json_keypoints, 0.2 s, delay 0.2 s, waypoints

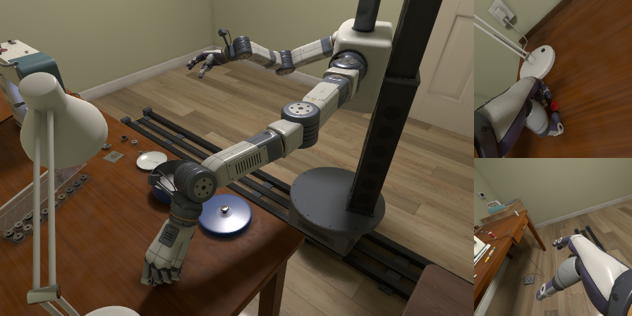R 673 109 93, 53 63 -57, 77 -64 0, 96, tips 15 -12 123, 24 105 124, 6 106 125, -10 40 66, -21 39 60. L 328 940 1, 0 0 -100, -18 -98 0, 21, tips 17 -22 106, 17 -71 108, 6 -44 74, -10 -40 66, -22 -39 59. Base. Camera 29 1284 646, 29 -74 -61, -93 -36 0
{"right": {"points": [609.3, 34.1, 161.9, 628.1, 146.6, 93.1, 717.0, 72.1, 93.3], "thumb": [15.1, -12.3, 123.0], "index": [23.9, 105.4, 124.3], "middle": [6.1, 106.3, 125.3], "ring": [-10.2, 39.8, 66.2], "little": [-21.5, 39.1, 59.6]}, "left": {"points": [327.1, 940.0, 121.5, 323.8, 919.9, 1.4, 331.3, 960.1, 1.5], "thumb": [16.9, -21.6, 106.2], "index": [16.9, -71.4, 107.6], "middle": [5.9, -43.6, 74.3], "ring": [-9.7, -40.1, 65.8], "little": [-21.7, -39.3, 59.1]}, "base": [0.0, 0.0, 0.000]}

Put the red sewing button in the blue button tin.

{"right": {"points": [608.4, 34.5, 162.3, 627.3, 147.0, 93.4, 716.2, 72.5, 93.6], "thumb": [14.9, -12.0, 123.1], "index": [23.1, 105.6, 124.2], "ring": [-10.3, 40.2, 66.0], "little": [-20.6, 39.2, 59.5]}, "left": {"points": [327.1, 940.1, 109.5, 323.8, 919.8, -10.5, 331.4, 960.2, -10.6], "thumb": [16.9, -21.5, 106.2], "index": [16.9, -70.9, 106.8], "middle": [5.9, -43.6, 74.4], "ring": [-9.8, -40.4, 65.7], "little": [-21.5, -39.3, 59.1]}, "base": [0.0, -0.1, 0.000]}
